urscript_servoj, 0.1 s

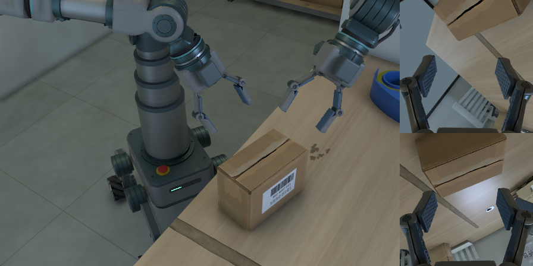R joints 124 29 -113 99 -73 51 -120, 563 -25 223, 27 37 -89, -14 93 35, 75. L joints 94 34 -76 73 112 -72 12, 635 91 224, 9 -64 -77, 45 71 -54, 75. Torso joints 263. Camera 1141 -311 753, -70 27 -67, 41 91 -6
servoj([2.1611, 0.5010, -1.9663, 1.7230, -1.2798, 0.8950, -2.0905]) # right
rq_move(55) # right
servoj([1.6467, 0.5868, -1.3217, 1.2725, 1.9470, -1.2617, 0.2118]) # left
rq_move(56) # left
set_torso([0.263])

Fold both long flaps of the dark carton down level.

servoj([2.2047, 0.5620, -1.9352, 1.7590, -1.2414, 0.9509, -2.1134]) # right
rq_move(0) # right
servoj([1.6821, 0.6112, -1.2960, 1.2547, 1.9642, -1.3221, 0.2051]) # left
rq_move(0) # left
